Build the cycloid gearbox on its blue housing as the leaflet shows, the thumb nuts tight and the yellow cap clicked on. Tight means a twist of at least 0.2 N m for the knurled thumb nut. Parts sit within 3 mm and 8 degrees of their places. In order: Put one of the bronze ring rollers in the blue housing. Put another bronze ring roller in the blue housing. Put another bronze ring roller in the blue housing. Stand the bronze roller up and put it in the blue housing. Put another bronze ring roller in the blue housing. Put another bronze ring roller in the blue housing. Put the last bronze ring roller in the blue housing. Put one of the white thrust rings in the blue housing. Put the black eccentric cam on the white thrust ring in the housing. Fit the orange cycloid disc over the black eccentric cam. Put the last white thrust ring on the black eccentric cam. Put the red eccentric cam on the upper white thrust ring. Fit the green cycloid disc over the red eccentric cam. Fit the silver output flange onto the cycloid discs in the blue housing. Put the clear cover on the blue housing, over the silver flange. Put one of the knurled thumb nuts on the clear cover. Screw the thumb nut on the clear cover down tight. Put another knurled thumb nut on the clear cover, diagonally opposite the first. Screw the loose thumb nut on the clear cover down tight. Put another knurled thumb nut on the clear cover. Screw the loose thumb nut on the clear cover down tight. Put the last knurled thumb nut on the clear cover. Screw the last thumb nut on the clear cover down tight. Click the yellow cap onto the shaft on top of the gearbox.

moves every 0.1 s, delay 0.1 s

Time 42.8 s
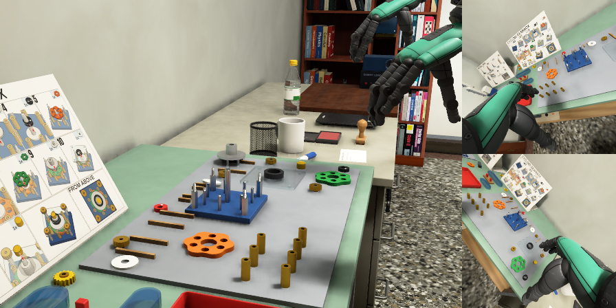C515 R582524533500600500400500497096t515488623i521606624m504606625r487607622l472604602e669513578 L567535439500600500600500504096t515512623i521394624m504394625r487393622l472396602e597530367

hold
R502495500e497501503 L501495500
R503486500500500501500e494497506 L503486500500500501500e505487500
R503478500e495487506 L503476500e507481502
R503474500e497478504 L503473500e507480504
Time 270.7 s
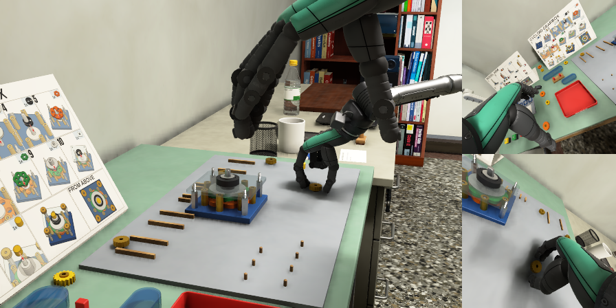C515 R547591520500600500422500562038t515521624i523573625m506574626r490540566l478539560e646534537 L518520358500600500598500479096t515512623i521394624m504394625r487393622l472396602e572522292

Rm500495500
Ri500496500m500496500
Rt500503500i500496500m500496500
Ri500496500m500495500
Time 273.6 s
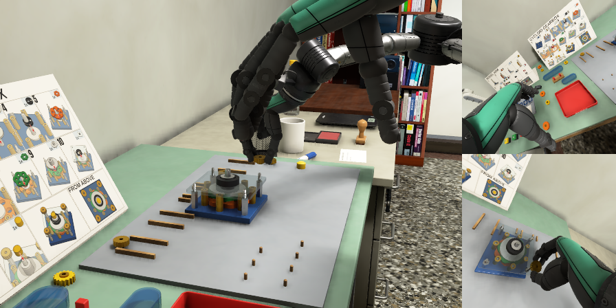C515 R515571502499600500420500560018t515529624i524563625m505562625r490543556l478542551e607515535 L518520358500600500598500479096t515512623i521394624m504394625r487393622l472396602e572522292

hold
hold
hold
hold
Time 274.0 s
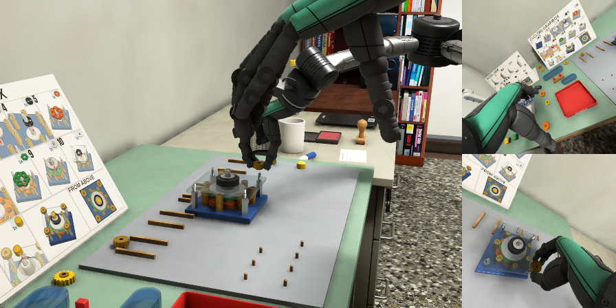C515 R515573502499600500420499560018t515529624i524563625m505562625r490543556l478542551e607515535 L518520358500600500598500479096t515512623i521394624m504394625r487393622l472396602e572522292

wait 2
R500500500
R501502500
R501504501
R501505501
R500504500
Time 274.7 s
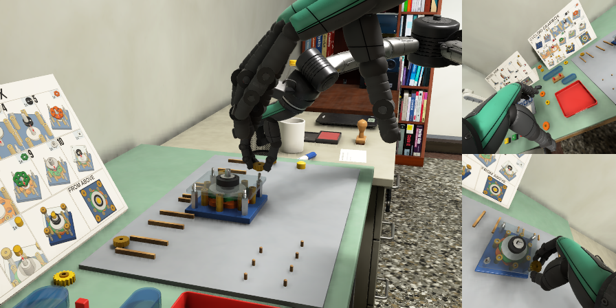C515 R515574502499600500420499560018t515529624i524563625m505562625r490543556l478542551e607516535 L518520358500600500598500479096t515512623i521394624m504394625r487393622l472396602e572522292

R500504499
R500504500
R500504500
R500503500
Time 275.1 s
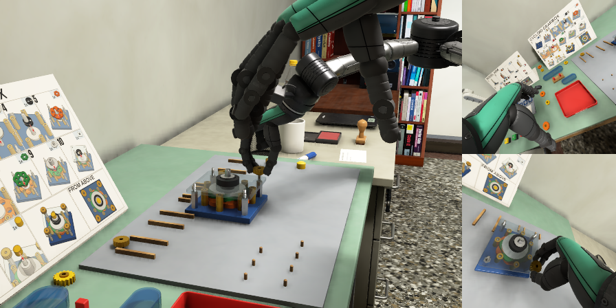C515 R515576502499600500420499560018t515529624i524563625m505562625r490543556l478542551e607516535 L518520358500600500598500479096t515512623i521394624m504394625r487393622l472396602e572522292

R500504500
R500503500
R500500500
Ri498491497m501494498
